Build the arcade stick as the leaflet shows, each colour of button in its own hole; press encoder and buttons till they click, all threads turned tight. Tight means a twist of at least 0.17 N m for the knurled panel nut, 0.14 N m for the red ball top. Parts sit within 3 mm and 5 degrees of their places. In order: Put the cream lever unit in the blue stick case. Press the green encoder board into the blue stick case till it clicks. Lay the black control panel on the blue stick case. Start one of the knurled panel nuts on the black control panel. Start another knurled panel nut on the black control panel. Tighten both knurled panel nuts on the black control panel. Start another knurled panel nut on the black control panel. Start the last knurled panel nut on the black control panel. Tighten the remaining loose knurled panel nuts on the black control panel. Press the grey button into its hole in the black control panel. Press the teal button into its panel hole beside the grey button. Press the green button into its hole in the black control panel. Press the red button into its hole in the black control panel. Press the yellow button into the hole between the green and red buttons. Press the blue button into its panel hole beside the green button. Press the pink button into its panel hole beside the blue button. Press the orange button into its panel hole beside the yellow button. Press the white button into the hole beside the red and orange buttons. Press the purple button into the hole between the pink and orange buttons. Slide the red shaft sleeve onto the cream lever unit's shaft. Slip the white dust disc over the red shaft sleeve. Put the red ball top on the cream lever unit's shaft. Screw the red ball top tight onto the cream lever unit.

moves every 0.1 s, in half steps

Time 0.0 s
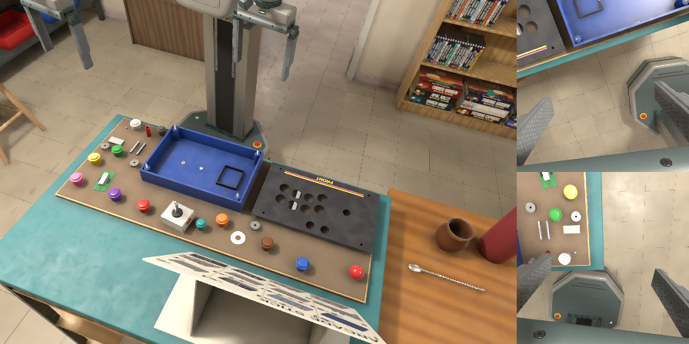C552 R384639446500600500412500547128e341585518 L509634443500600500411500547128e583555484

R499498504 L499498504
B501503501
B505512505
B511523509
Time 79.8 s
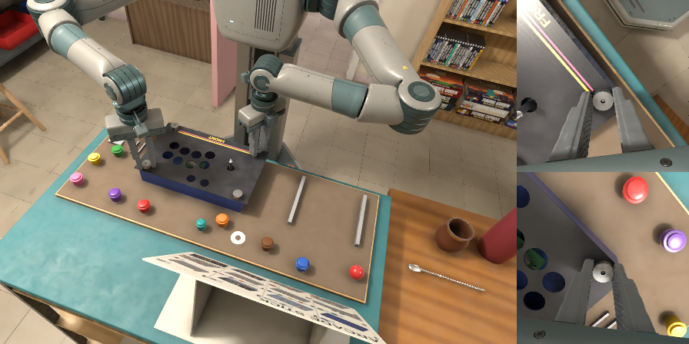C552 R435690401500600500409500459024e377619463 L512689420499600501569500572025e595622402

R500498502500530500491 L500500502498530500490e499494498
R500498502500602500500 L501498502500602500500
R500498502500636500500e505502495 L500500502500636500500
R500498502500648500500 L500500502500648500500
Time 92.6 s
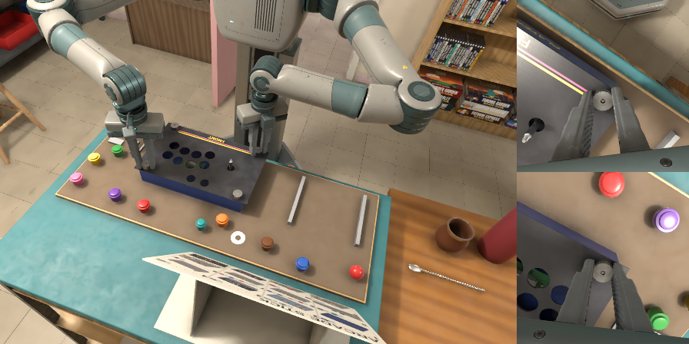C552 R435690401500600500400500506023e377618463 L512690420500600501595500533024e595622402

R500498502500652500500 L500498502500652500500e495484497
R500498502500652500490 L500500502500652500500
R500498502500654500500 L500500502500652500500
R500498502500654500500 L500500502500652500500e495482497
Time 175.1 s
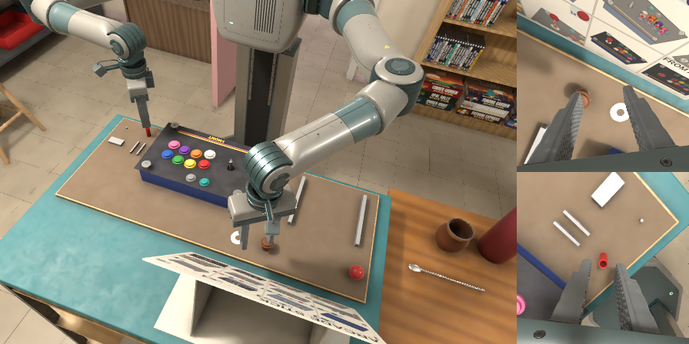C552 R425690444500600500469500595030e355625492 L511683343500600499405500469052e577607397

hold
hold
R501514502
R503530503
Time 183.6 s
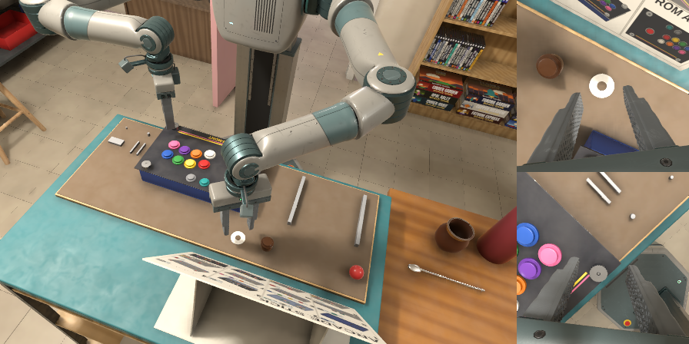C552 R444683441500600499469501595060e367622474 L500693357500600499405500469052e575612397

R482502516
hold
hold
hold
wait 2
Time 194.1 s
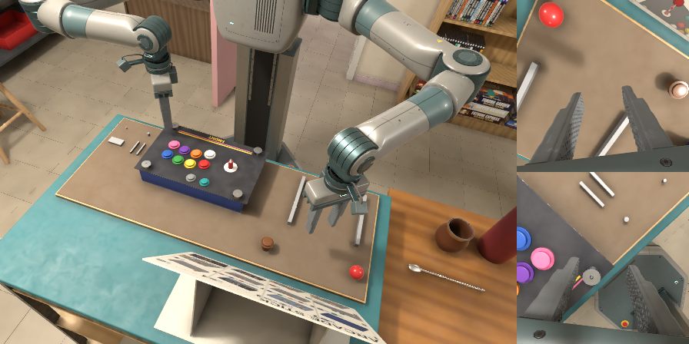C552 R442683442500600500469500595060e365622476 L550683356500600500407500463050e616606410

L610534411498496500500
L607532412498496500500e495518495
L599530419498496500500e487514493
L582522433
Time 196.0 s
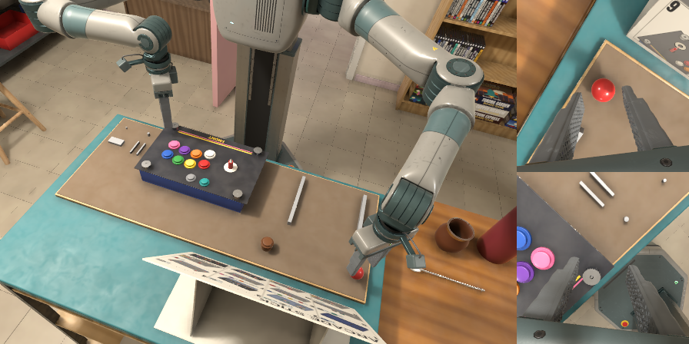C552 R442683442500600500469500595060e365622476 L575692335500600500409500459050e615611410

L497552503
L497550503
L499542504
L500526502
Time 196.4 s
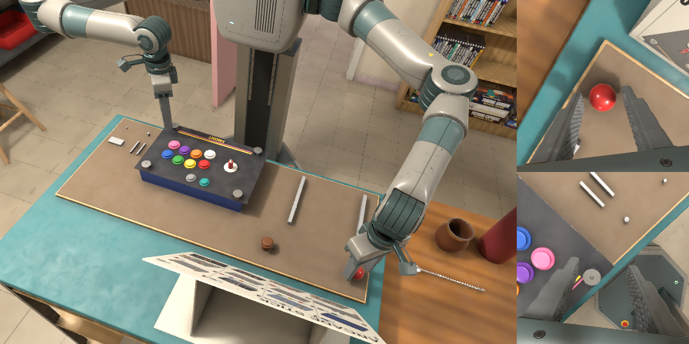C552 R442683442500600500469500595060e365622476 L575701335500600500409500459050e614615409

L500518502
hold
L500502502498500500460
L499498504498500500460
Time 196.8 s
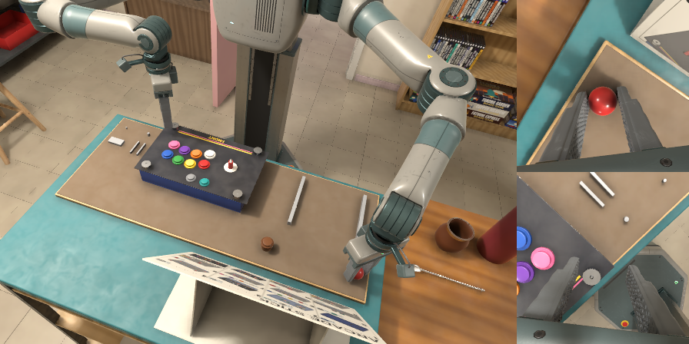C552 R442683442500600500469500595060e365622476 L575703335500600500409500459034e613616409

L499496504500500500462
hold
L498494501
L498488501
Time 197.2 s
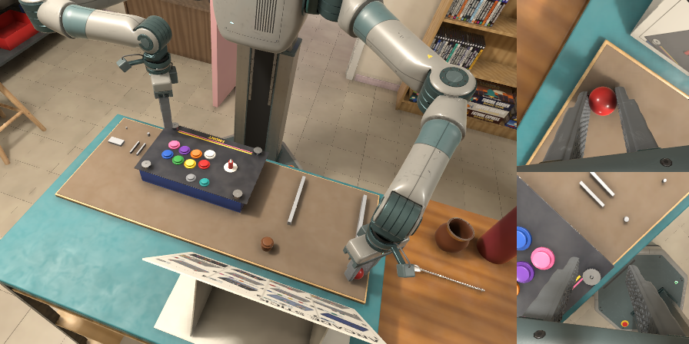C552 R442683442500600500469500595060e365622476 L575703335500600500409500459033e614616409

L497478503
L497460505498496500500
L491446510498488500500
L474436523500468500500
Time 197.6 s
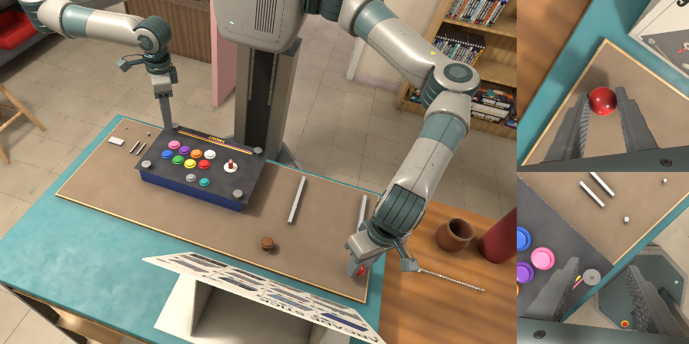C552 R442683442500600500469500595060e365622476 L574698335500600499409500458033e615614410

L456434539500444500500
L438442555502418500500
Re500504500 L425452566500402500500e502472500
L417462573502394500500e496474499
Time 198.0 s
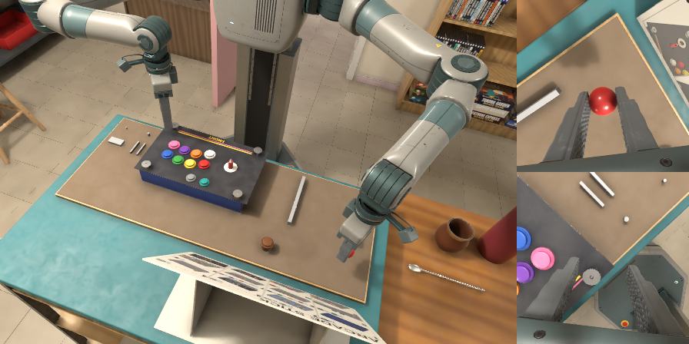C552 R442683442500600500469500595060e365622476 L566689342501600499431500427033e617609411

L414470574500388500500
L412474576501386502500
L412478576500384502500
L412480576500384502500
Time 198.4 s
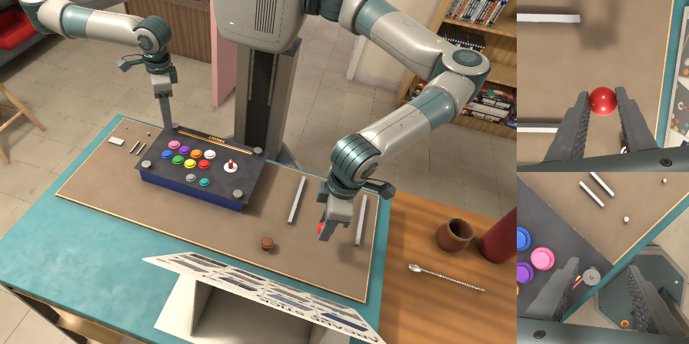C552 R442683442500600500469500595060e365622476 L551685355501600499494499400033e616606410

L412482576500384500500
L412482576502384500500e463486481
L412482576502384500500
L412480576502384500500
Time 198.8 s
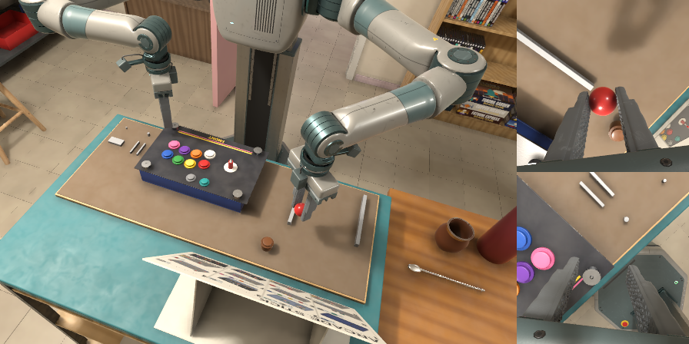C552 R442683442500600500469500595060e365622476 L537682367501600500554500416033e611604408

L412482576500384500500
L410482577500382500500
L410482577500380500500
L409480579500380500500e442482478
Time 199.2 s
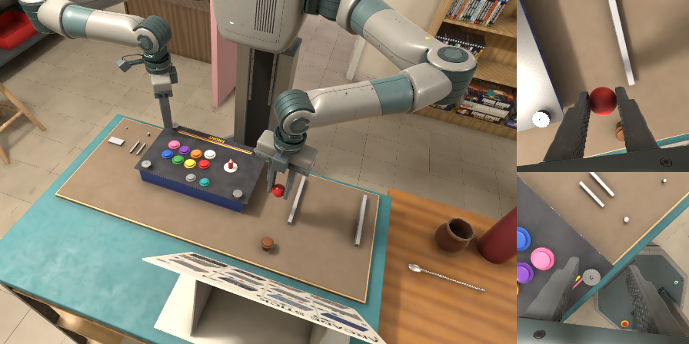C552 R442683442500600500469500595060e365622476 L525680377501600500591499458033e604602405

L409480579500380502500e438482477
L409482579500380500500e429480477
L409482579500378500500e421480477
L409486579500378500500
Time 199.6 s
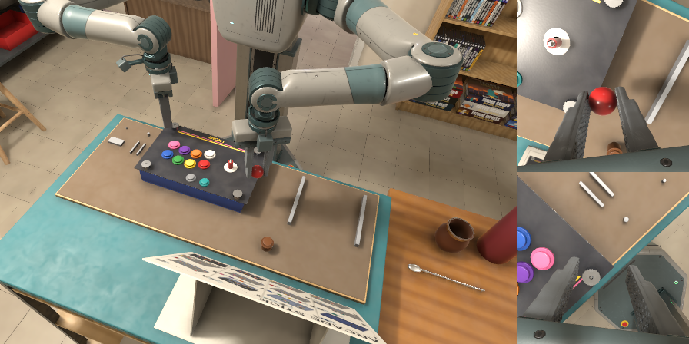C552 R442683442500600500469500595060e365622476 L509677391500600500595500530033e594599401

L409486579500380500500
L414490574502388500500
L425494564502400500500
L445502549500426502500
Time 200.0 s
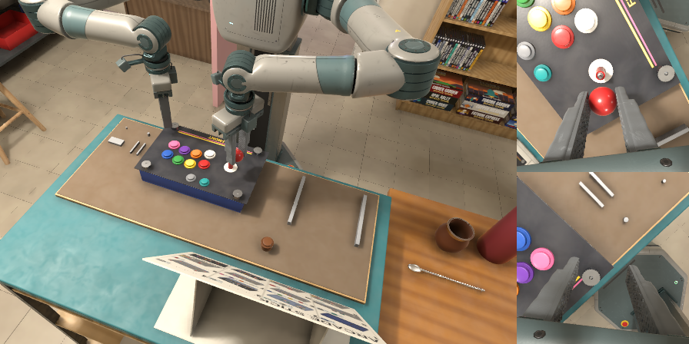C552 R442683442500600500469500595060e365622476 L496676402500600501562499579033e581597399

L468510531500454502500
L486512517500476502500
hold
hold
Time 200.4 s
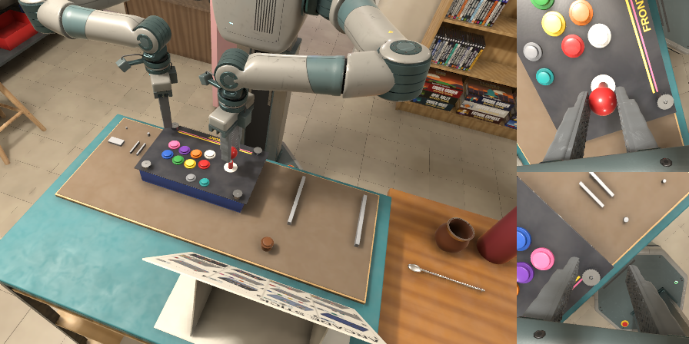C552 R442683442500600500469500595060e365622476 L493678405499600500549500587033e577597398

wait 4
L502500500
hold
L502500500
hold
hold
L502506500
L504512501
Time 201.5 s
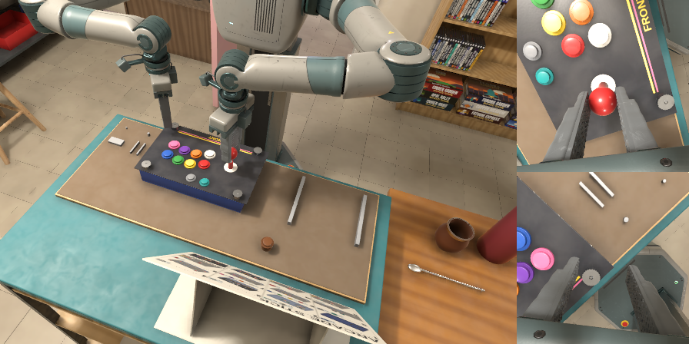C552 R442683442500600500469500595060e365622476 L493678405499600500549500587033e577598398

L504518501
L501516502500508500500
L501512502500546500500e494506499
L501506502500590500500e494506499
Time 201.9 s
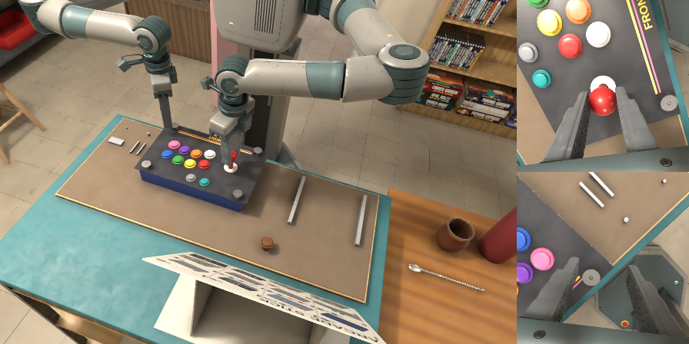C552 R442683442500600500469500595060e365622476 L493681404499600500554500584033e577600398

L501500504500626500500
L501500502500642498500
L501500502500648498500e494506499
L501500502500648498500
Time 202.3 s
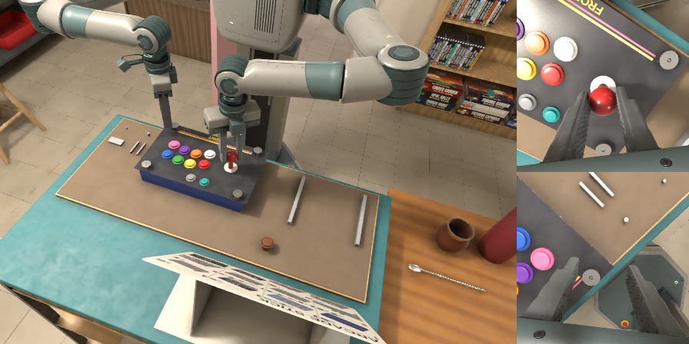C552 R442683442500600500469500595060e365622476 L493681404500600500596500528033e577600398

L501502502500648500500
L501502502500650500500
L501502502500650500500e496506499
L501502502500650500500
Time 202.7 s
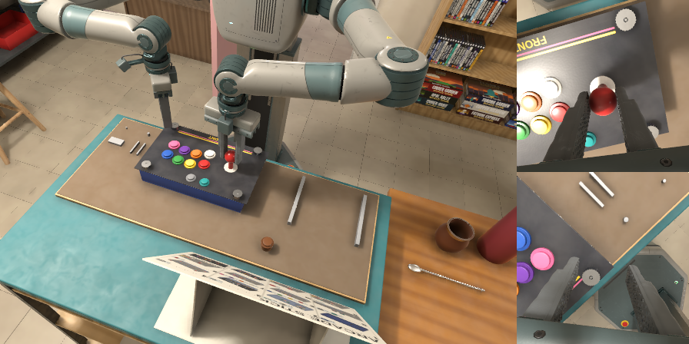C552 R442683442500600500469500595060e365622476 L493681404500600500586500449033e577601398

L501502502500650500500
L501502502500650500500
L501502502500650500500e496504499
L501502502500650500500
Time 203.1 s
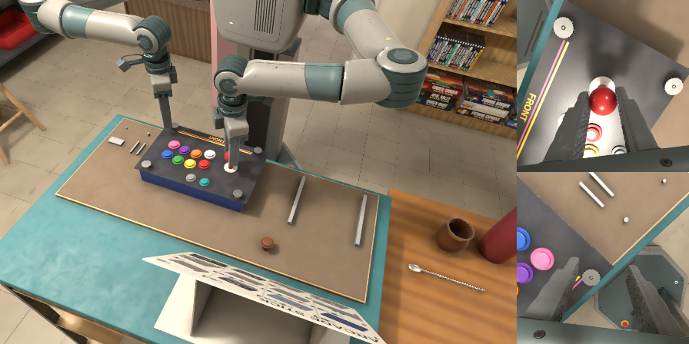C552 R442683442500600500469500595060e365622476 L493681404500600500521500402033e577602398

L501502502500650500500
L501502502500650500500
L501502502500650500500e498506500
L501502502500650500500
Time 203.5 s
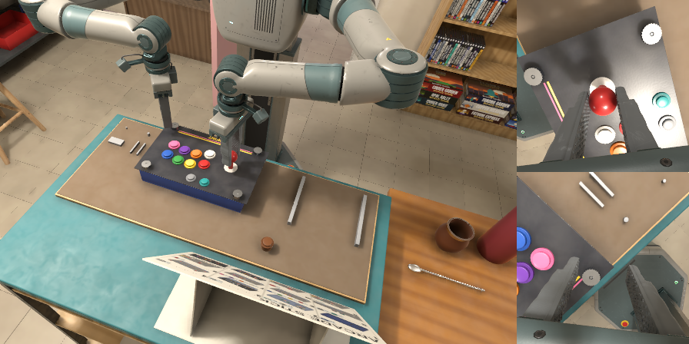C552 R442683442500600500469500595060e365622476 L493681404501600500443500418033e577602397

L501502502500650500500
R501498502 L501502502500650500500
L501502504500650500500e498506500
L501502504500650500500
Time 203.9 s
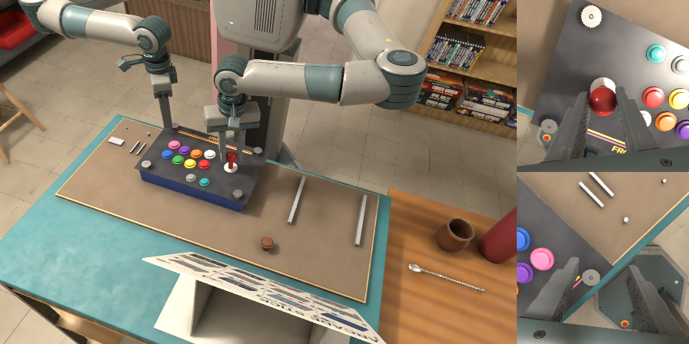C552 R442683442500600500469500595060e365622476 L493681404500600499401500486033e577602397

L501502504500650500500
L501502504502650500500e500502500
L501502504502650500500
L501502504502650500500
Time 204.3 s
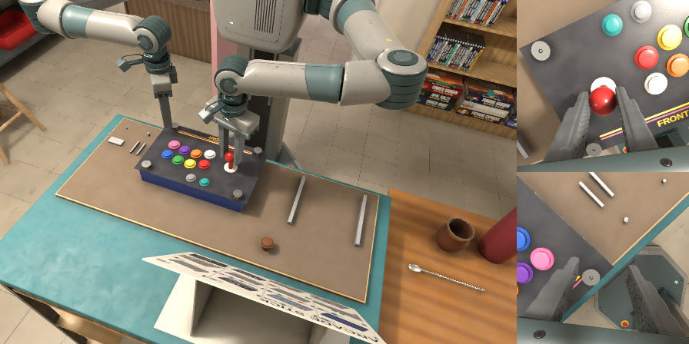C552 R442683442500600500469500595060e365622476 L493681404500600499422500563033e577602398

L501502504502650500500
L501502504502642500500
L501502504502604500500
L501502504502560500500
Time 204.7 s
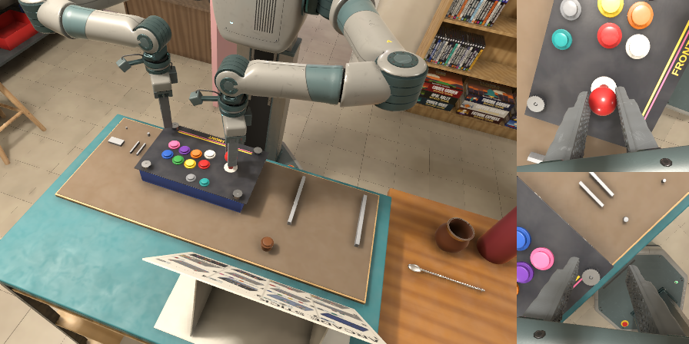C552 R442683442500600500469500595060e365622476 L493681404500600500487500599033e577603398

hold
hold
hold
hold
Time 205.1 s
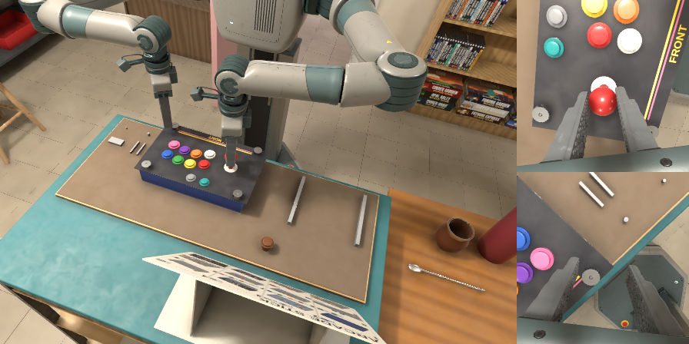C552 R442683442500600500469500595060e365622476 L493681404499600500498500600033e577604398

L501502502502454500509e500496500
L501502502502406500510
L501502502502368500509
L501498502500354500500
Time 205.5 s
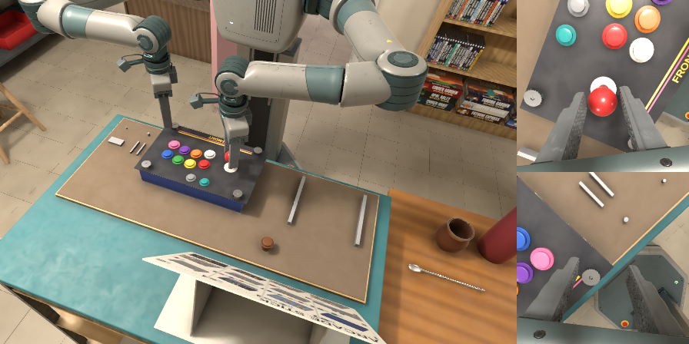C552 R442683442500600500469500595060e365622476 L493682404499600500471500596043e577603398

L501496502500350500500
L501496502500348500500e498498500
L501498502500348500500
L500498500500346500500
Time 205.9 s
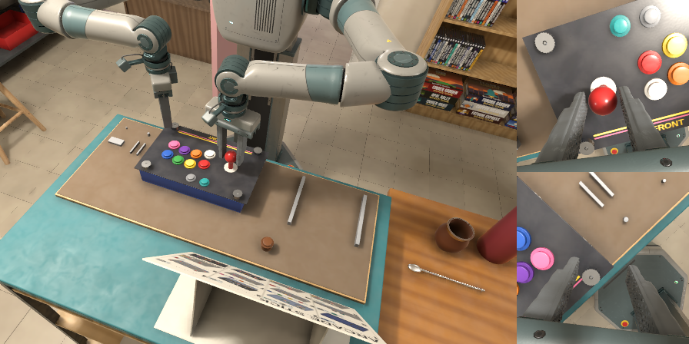C552 R442683442500600500469500595060e365622476 L493681404500600500406500534042e577603398

L500498500500346500500e498498500
L501498502500348500500
L501498502500348500500
L501498502500348500500e498498500
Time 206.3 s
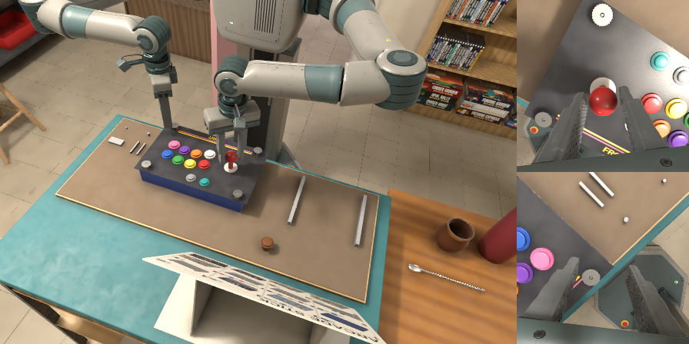C552 R442683442500600500469500595060e365622476 L493682404500600500412500453042e577602397

L501498502500348500500
L501498502500348500500
L501498502500348500500e494496501
L501498502498346500500
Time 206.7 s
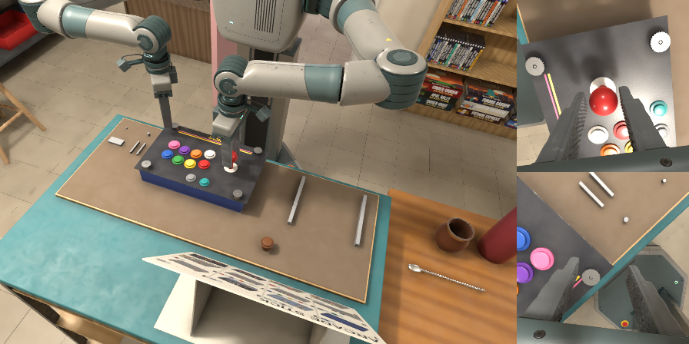C552 R442683442500600500469500595060e365622476 L493681404501600500466500406042e577602397

L500498500498346500500
L500498502500348500500
L500498502500348500500e498496500
L501498502500348500500
